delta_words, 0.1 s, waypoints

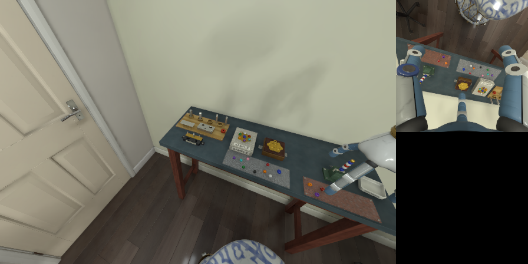R 401 340 184, 0 100 0, -79 0 61, 142, tips 0 -82 147, 71 41 147, -71 41 147. Base. Camera 647, 0 69 73, 100 0 0

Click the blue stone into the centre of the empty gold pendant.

R right 0 B520504524
